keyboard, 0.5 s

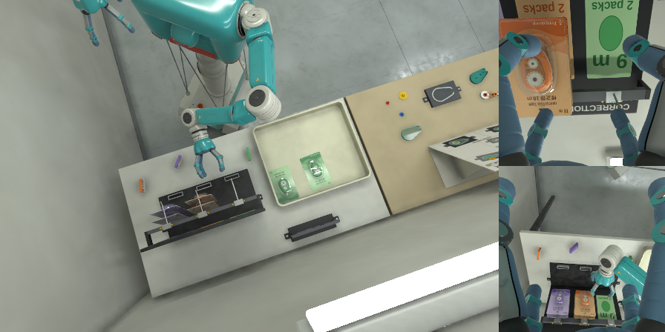R -391 704 515, 0 100 0, 93 0 -37, 126, tips 0 -73 123, 72 0 123, 0 72 123, -72 0 123. L -136 1042 136, 32 19 -93, 65 67 36, 89, tips 0 51 123, 51 0 123, 0 -51 123, -51 0 123. Base. Camera 1201, 0 99 15, 100 0 0

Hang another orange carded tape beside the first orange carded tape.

L> a55 r7 s27 k17 e2 l3
